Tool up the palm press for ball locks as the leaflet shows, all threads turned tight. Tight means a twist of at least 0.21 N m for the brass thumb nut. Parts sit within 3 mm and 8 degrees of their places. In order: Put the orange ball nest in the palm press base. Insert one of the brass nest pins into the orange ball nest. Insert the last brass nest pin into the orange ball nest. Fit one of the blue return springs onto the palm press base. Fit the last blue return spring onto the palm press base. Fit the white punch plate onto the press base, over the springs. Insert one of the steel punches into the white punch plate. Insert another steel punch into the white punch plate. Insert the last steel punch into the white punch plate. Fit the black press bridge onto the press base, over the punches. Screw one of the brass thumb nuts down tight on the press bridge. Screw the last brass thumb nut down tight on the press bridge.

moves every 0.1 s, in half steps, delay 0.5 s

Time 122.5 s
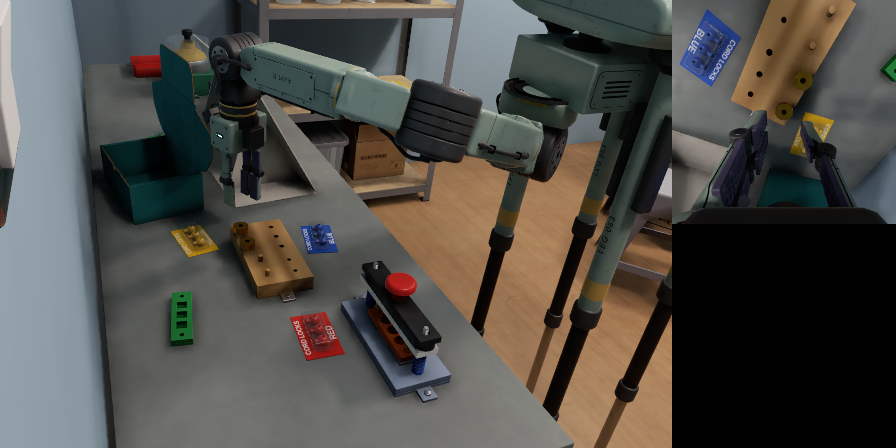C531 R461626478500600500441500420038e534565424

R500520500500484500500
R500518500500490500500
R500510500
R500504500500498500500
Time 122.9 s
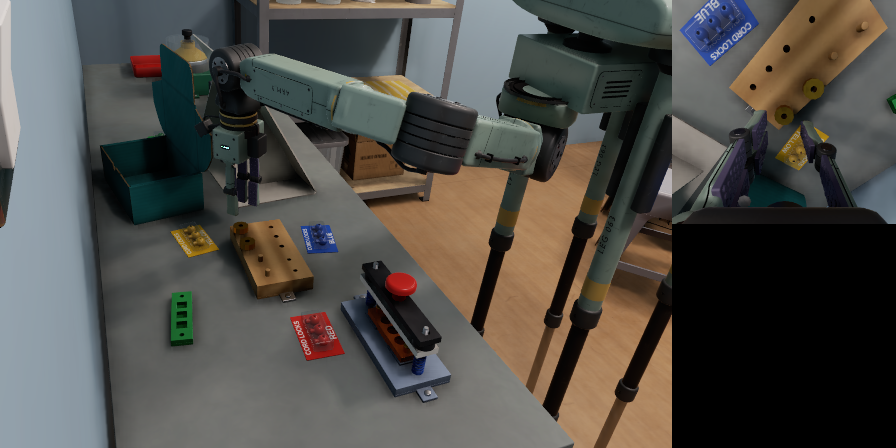C531 R461630478500600500464500407038e533570423

hold
hold
R500506500500494500500
R500512500500486500500
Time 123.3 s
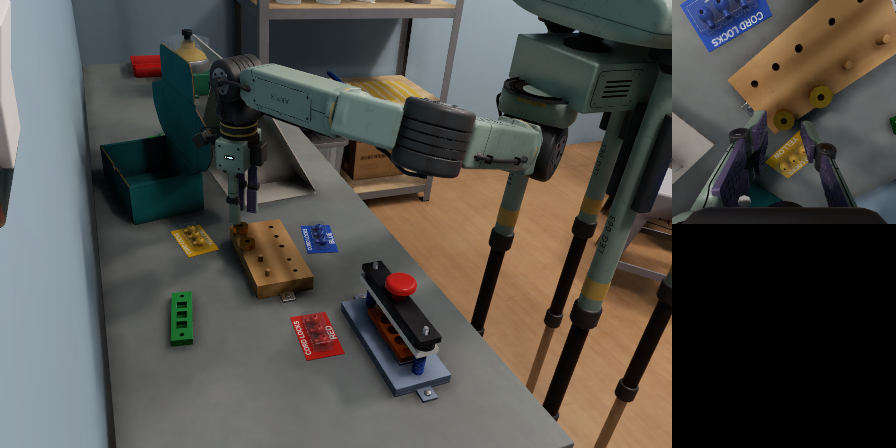C531 R461634478500600500475500403038e533571423

R500520500500486500500
R500524500500488500500
R500524500
R500522500
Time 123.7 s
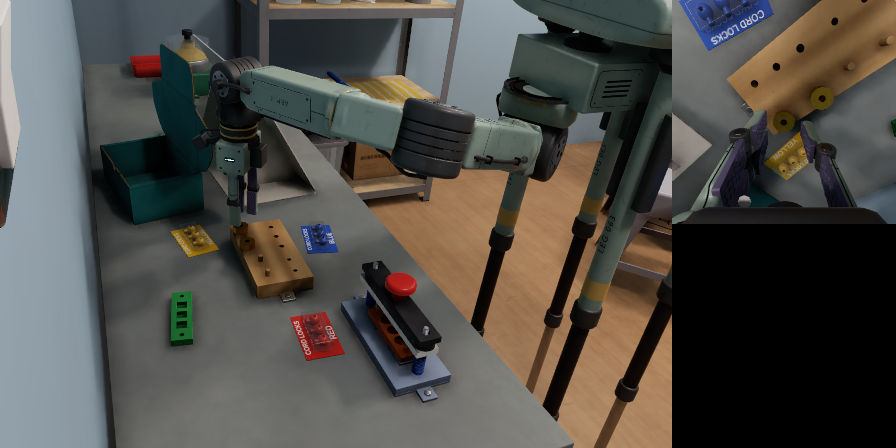C531 R461634478500600500476500403038e533571423

hold
R500504500
hold
R500500500
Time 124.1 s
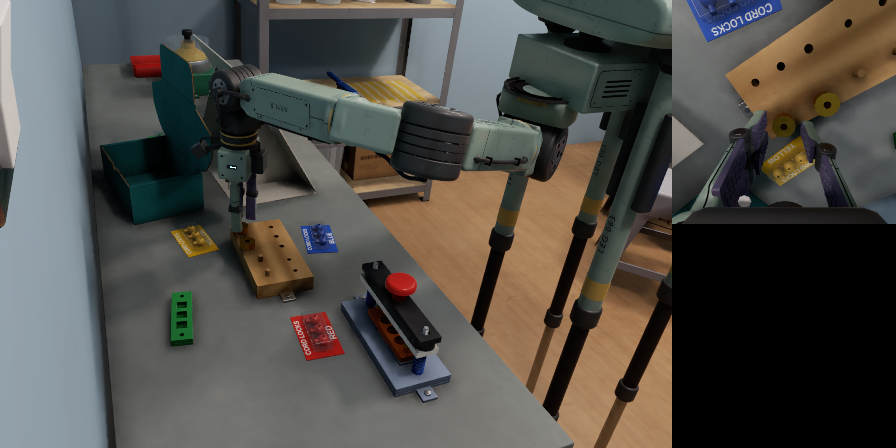C531 R461639478500600500486500401038e532572422

R500498500500500500462
hold
hold
hold
hold
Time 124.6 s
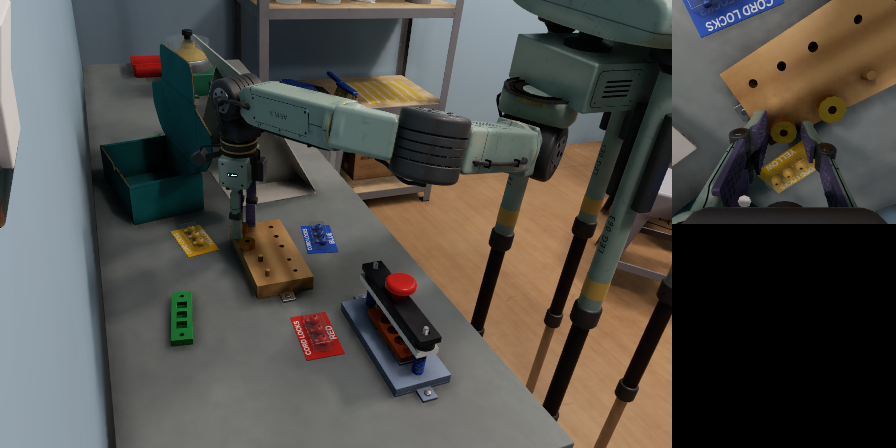C531 R461641478500600500485500401038e532573422

hold
hold
hold
hold
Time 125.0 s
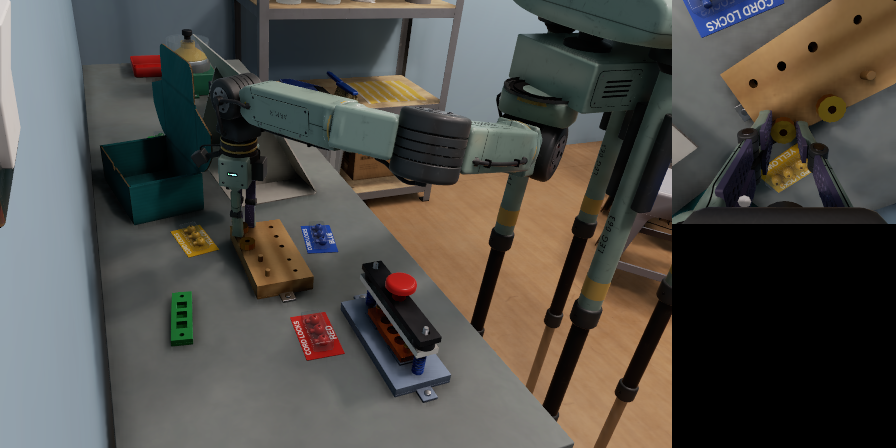C531 R461641478500600500486500401026e532573422

hold
R500484500
R501464498499498502500
R504448493500498509500
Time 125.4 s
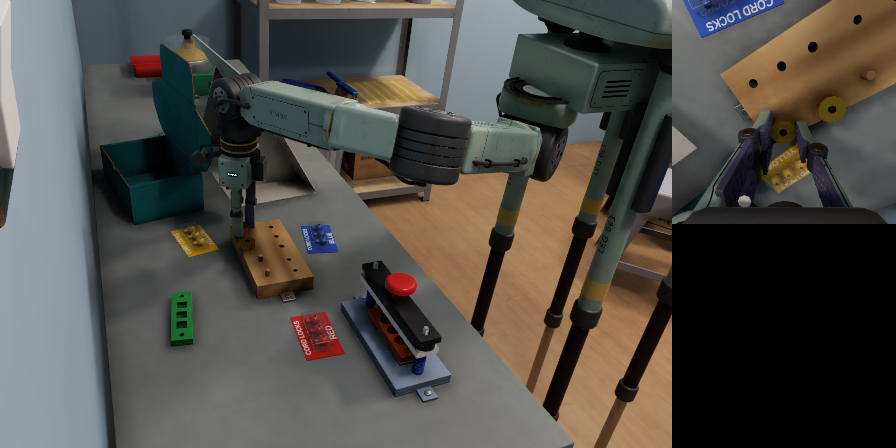C531 R461641478500600500485500401025e532573422

R510440485498496517500
R522438475499494524500e556490461
R530440464498490530500e573500450
R538450452498486530500e588490451
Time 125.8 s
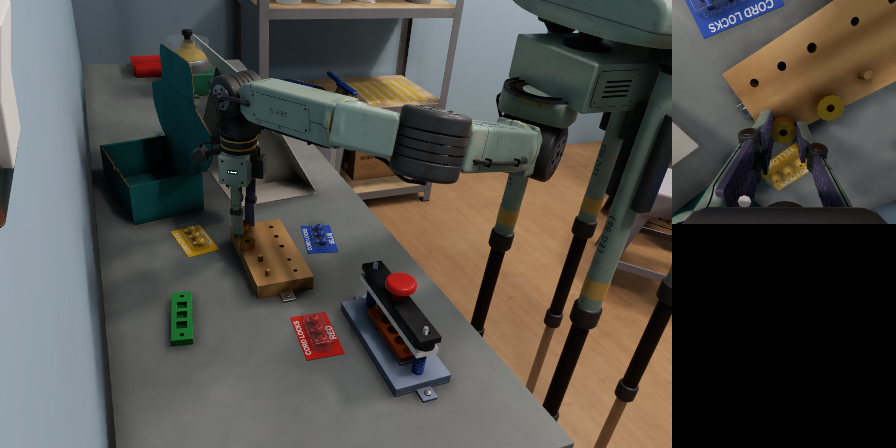C531 R461637478500600500486500401025e533571422

R546456445498482526500e596480457
R557462437499476515500e588502460
R564468428500472504500e581522461
R569476423501472498500e579518469
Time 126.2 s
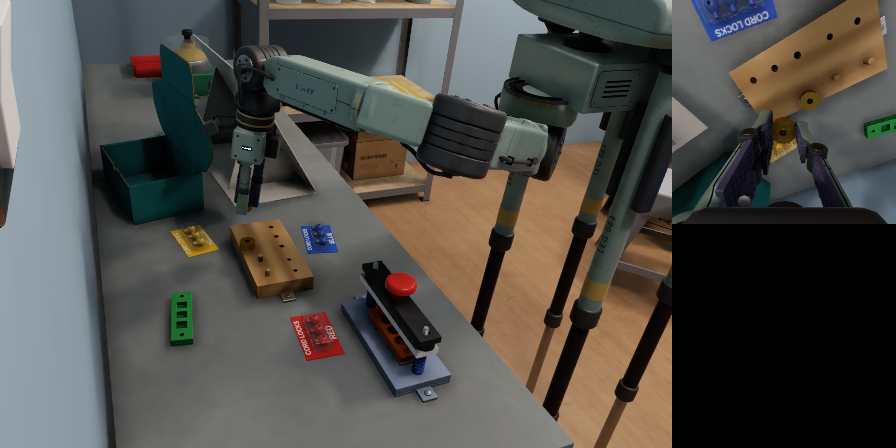C531 R466624472482598498491496400025e545568415

R569480423502472496500
R572484422502472496500
R572488422502472496500
R571492420502472496500
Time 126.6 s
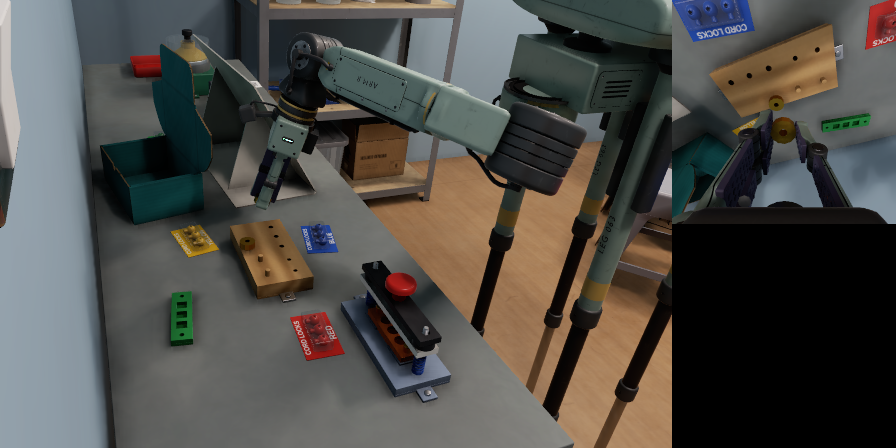C531 R478615459469595493509495401025e566568405

R573494420500472496500
R574496419500470496500
R572498422501472498500
R570500421501472498500e588502516
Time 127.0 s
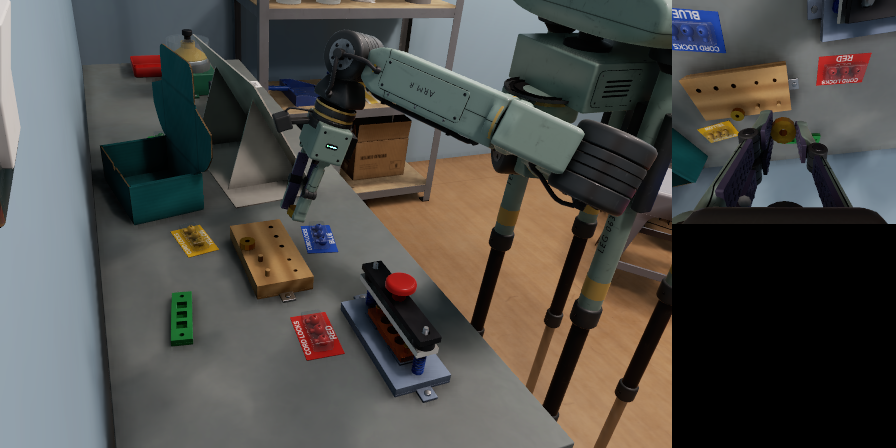C531 R493612442472595488529496405025e586569401

R570500421499472497500e581496522
R567504427505474491500
R568508429512476486500
R561514435521480481500
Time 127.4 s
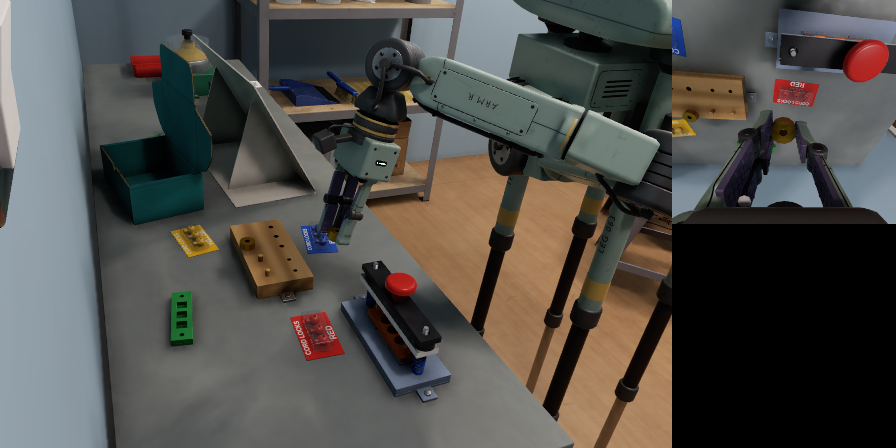C531 R509611424477596483549497413025e606571402

R557520442524484481500
R548530451521490481500
R538536461515496488500
R521534477508498493500
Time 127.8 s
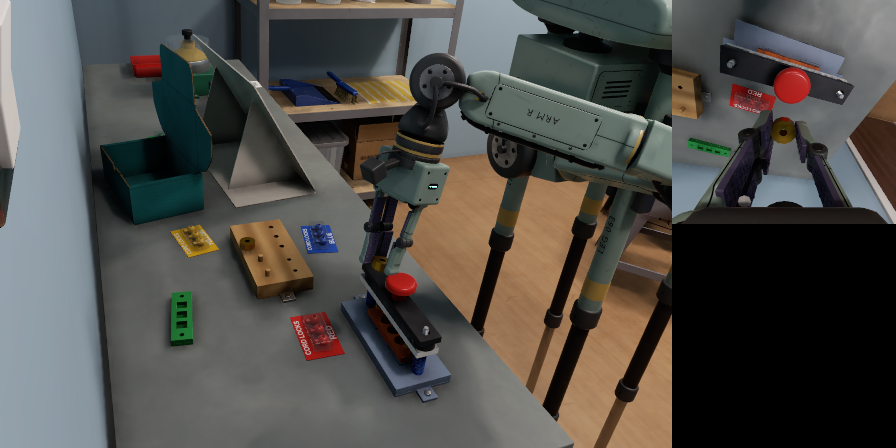C531 R524612408486598484565497424025e621572406

R507528490
R501516498
hold
hold
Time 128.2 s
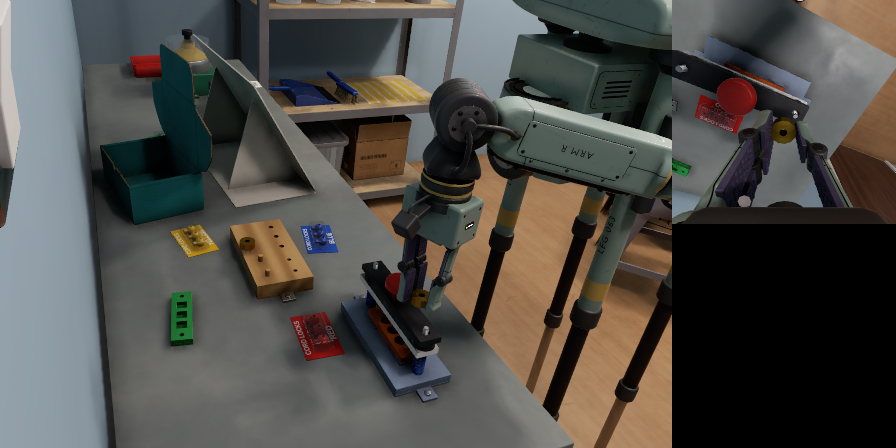C531 R535618397499600499571500430025e624576406

hold
hold
R498502499
R498504499
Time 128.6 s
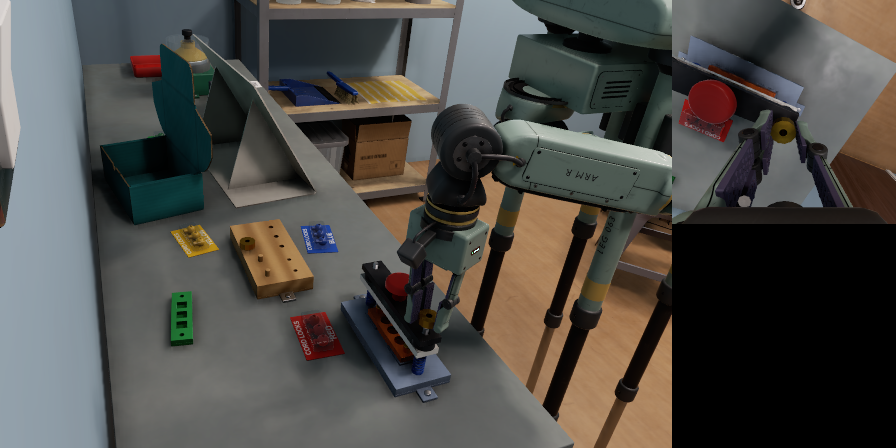C531 R536622395500600500571500430025e625577406

R500508500
R500508500
R500508500500498500500
R500508500
R500508500
R500506500
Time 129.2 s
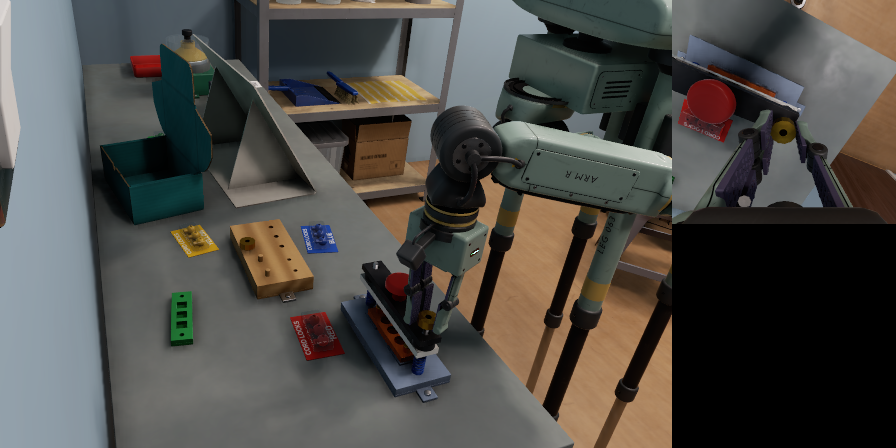C531 R536623395500600500571500430025e625578406

R500500500
hold
hold
hold
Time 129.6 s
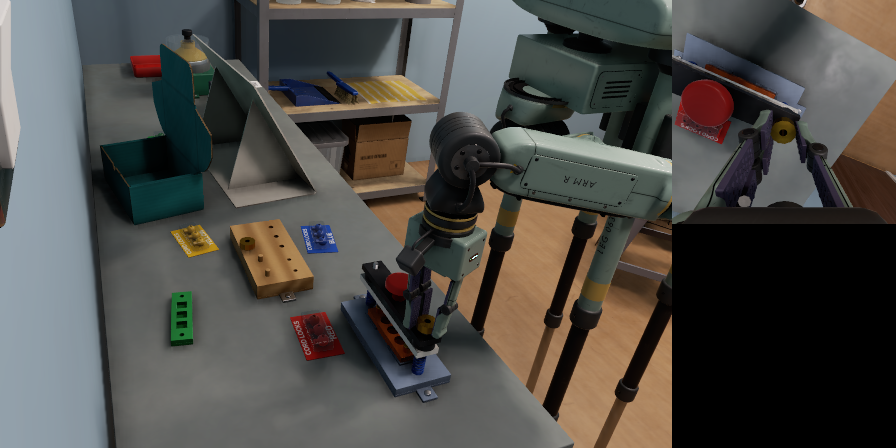C531 R536624395500600500572500431025e625579405

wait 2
R503500499500532500500
R503500499500564500500e504488505
R501500498500586500500
R501500498500600500500e498500499
R501500498500606500500e501490503
R501500498500606500500
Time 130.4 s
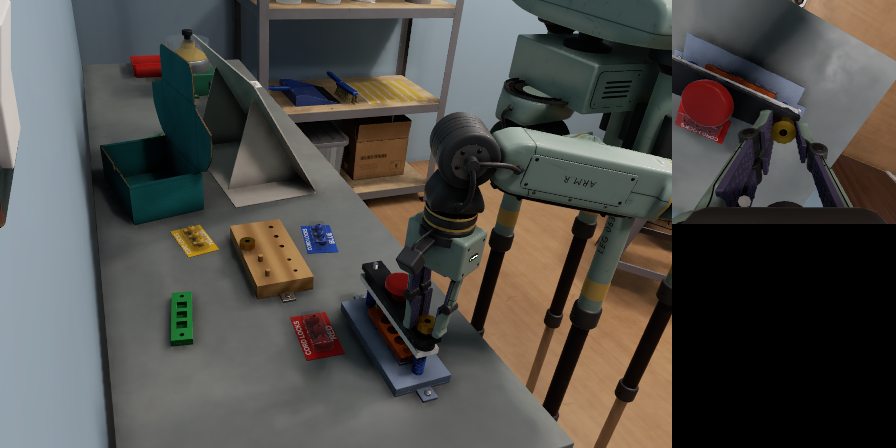C531 R536624395500600500570500428025e625579405

R501500498498604499500e499510497
R500500500498604499500e501490503
R501500498500604500500
R501500498500606500500e501506498
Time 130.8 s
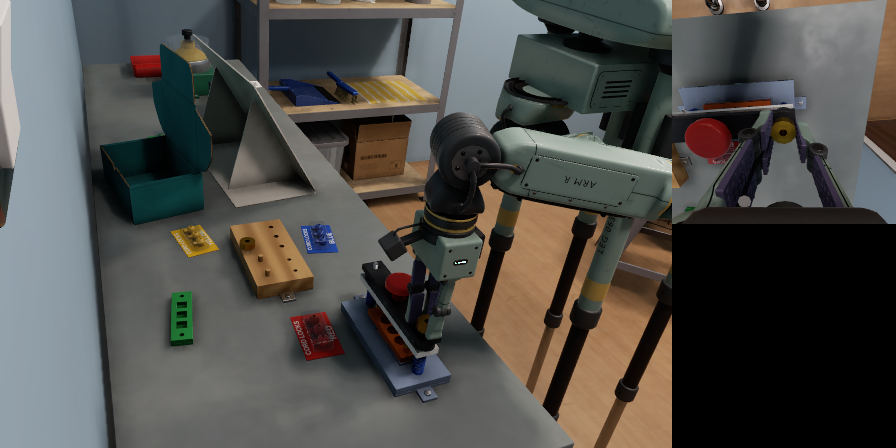C531 R536624395500600500509500400025e625577406

R501500498500604500500e504494502
R500500500499604502500
R500500500499604502500e501510498
R500500500499606502500e503490504
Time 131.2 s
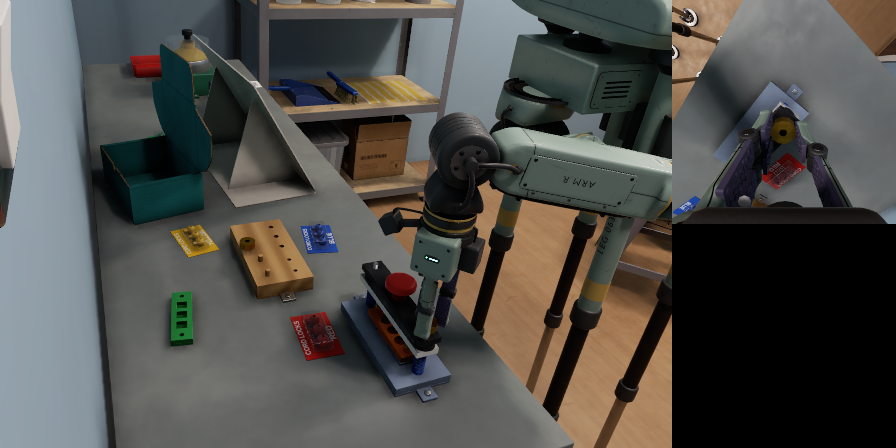C531 R536624395500600500436500423025e625578405

R502500501499606502500
R502500501499606502500e505498503
R500500500500604500500e503490504
R500500500500602500500
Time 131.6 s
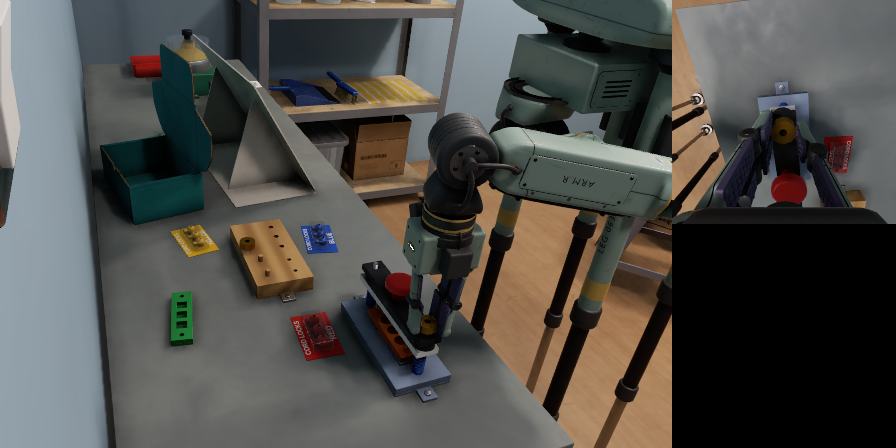C531 R536624395500600500400500492025e624579405

R500500500500584500500
R501500498500558500511
R501500498500532500500
hold
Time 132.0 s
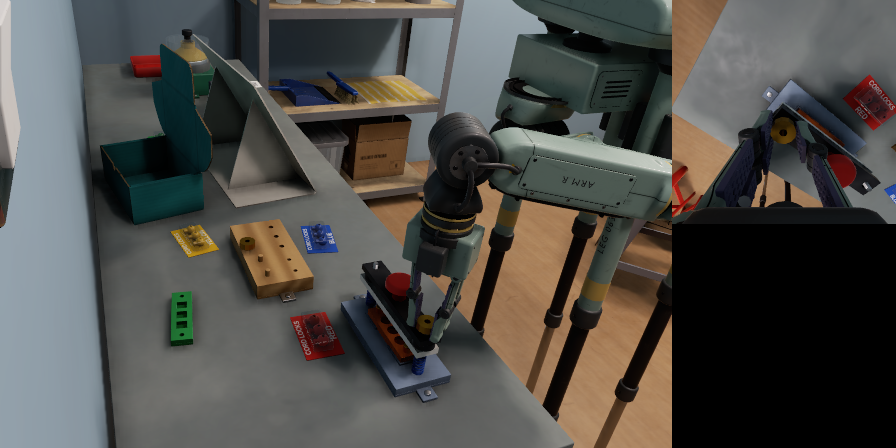C531 R536624396500600500425500566025e625577406

hold
hold
hold
R499500502500468500500
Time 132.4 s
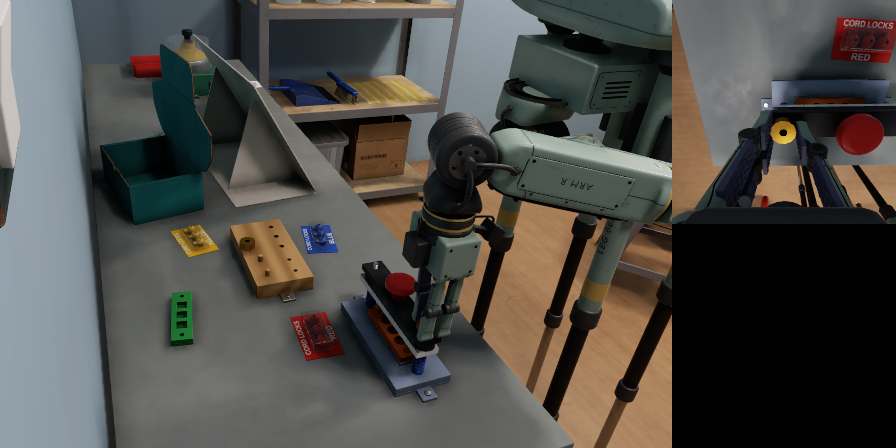C531 R536624395500600500471500596027e624581405

R500500500500436500500
R500500500500414500500e504468509
R500500500500400500500
R500500500500392500500
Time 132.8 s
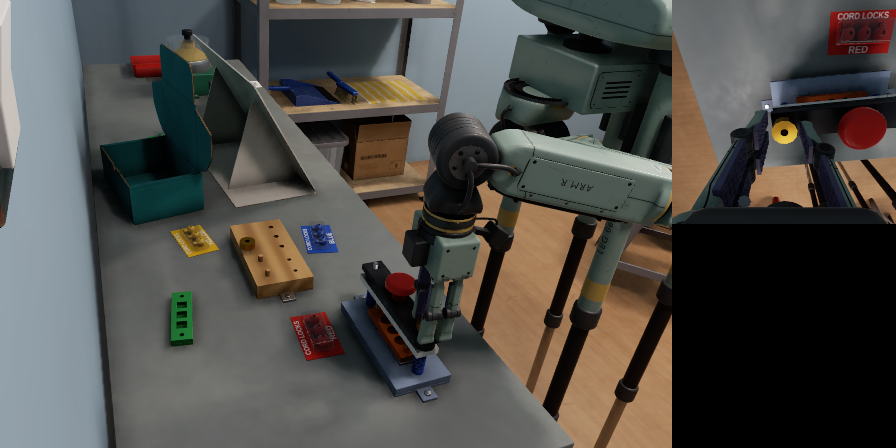C531 R536624395500600500472500596036e624581405

R500500500500394500500
R501500498500394500500
R500500500500392500500
R500500500500392500500
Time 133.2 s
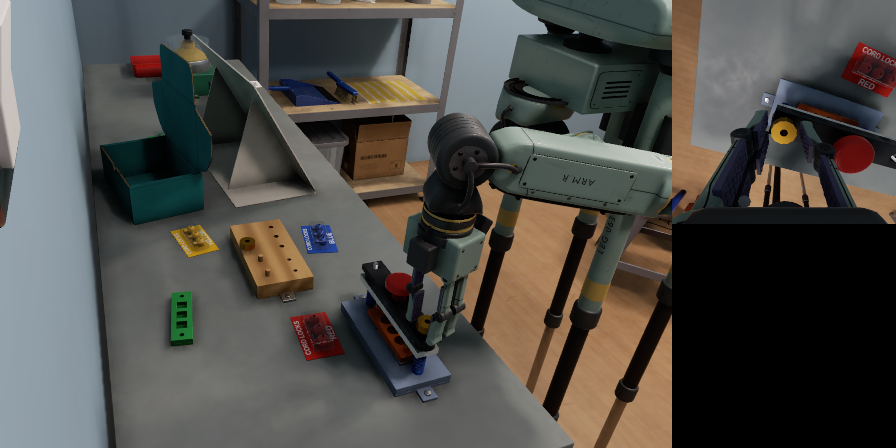C531 R536624395500600500422500563036e625575406

R502500501500394500500e503492504
R501500498500392500500
R501500498500394500500e501506498
R500498500500394500500
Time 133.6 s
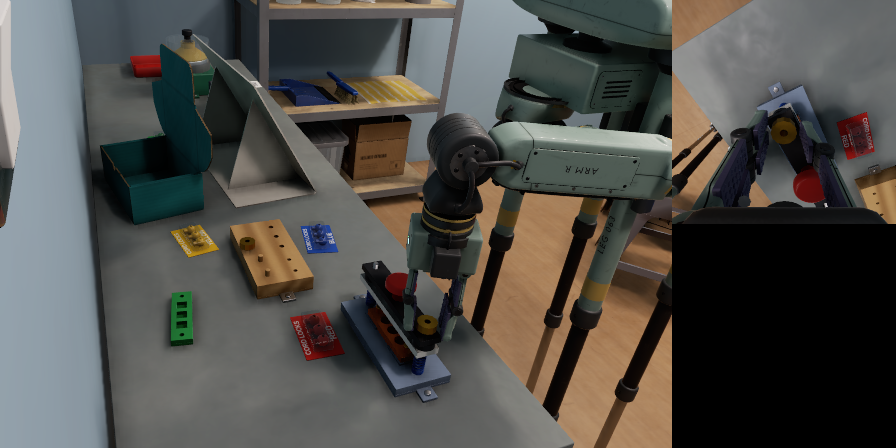C531 R536624395500600500401500487036e625568409

R500500500500394500500e502512496
R500500500500394500500
R500502500500394500500e501504498
R502500501500394500500e501506498
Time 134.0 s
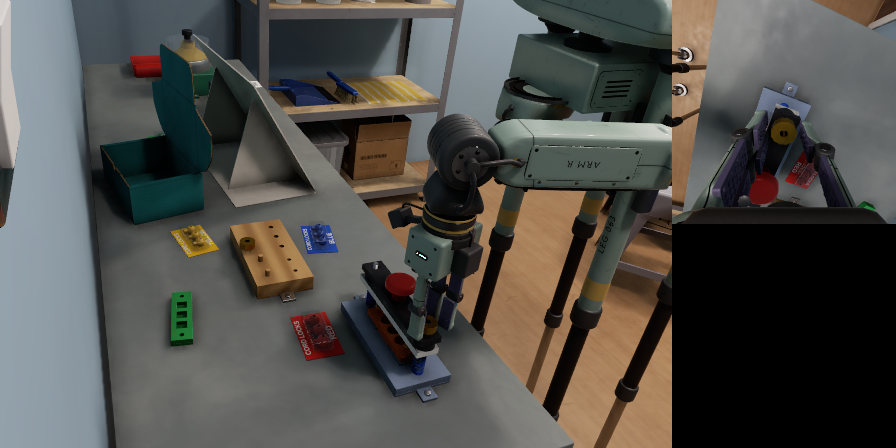C531 R536624395500600500441500419036e625566410

R500500500500392500500e499496502
R500500500500392500500e500502500
R500498500500392500500
R500500500500394500500e499506497
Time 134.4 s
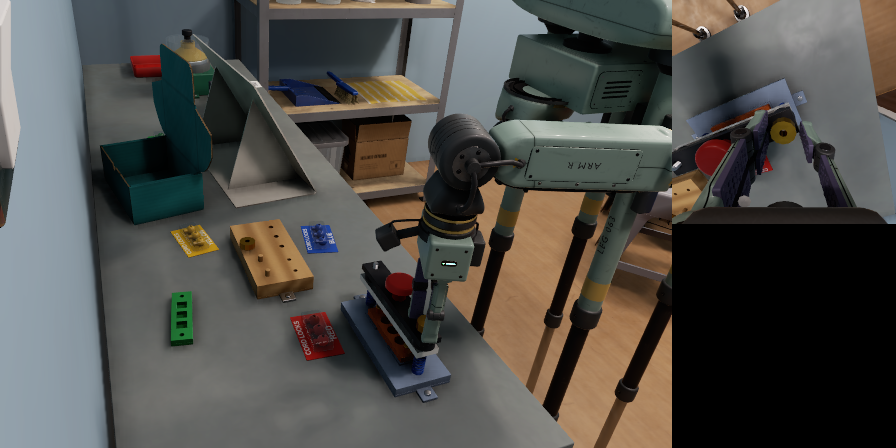C531 R536624395500600500518500402036e626567409

R500500500501394498500
R499502502500394500500e500500500
R502498501500392500500e500502500
R502500501500392500500e502500501
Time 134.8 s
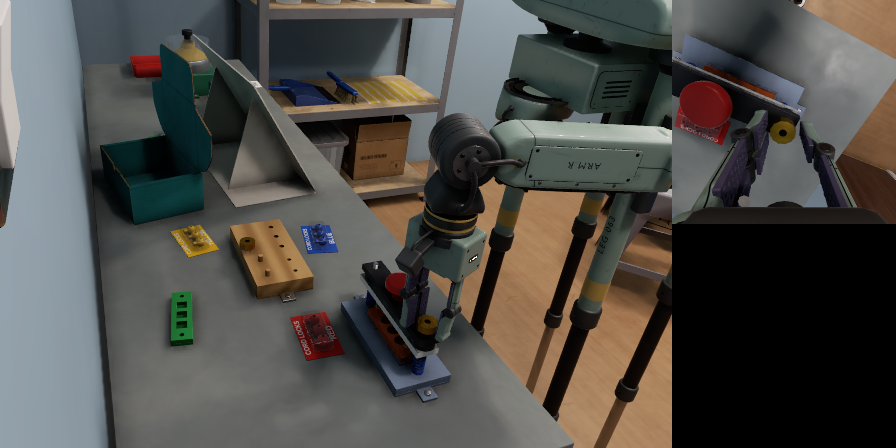C531 R536624395500600500584500446036e626566410

R500500500500392500500e499506497
R499500502500392500500
R498500499500396500500
R500500500500414500500
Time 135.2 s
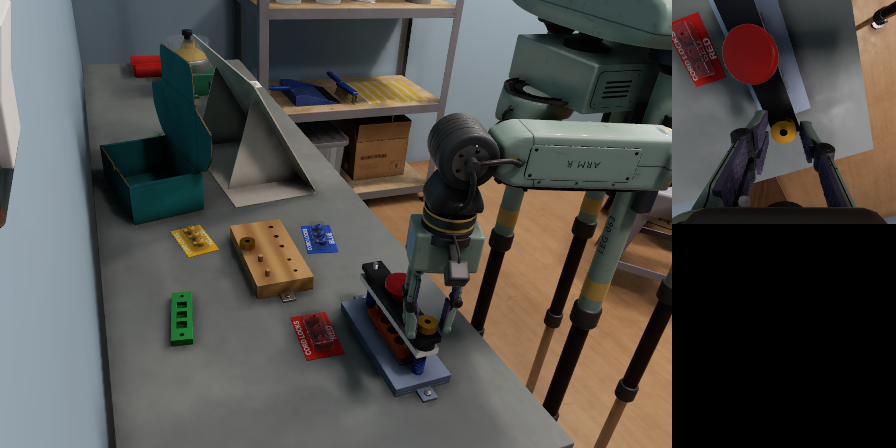C531 R536624396500600500597500523036e626567410

R500500500502438501500e499496502
R500500500502468501500
R500500500500490500500
hold
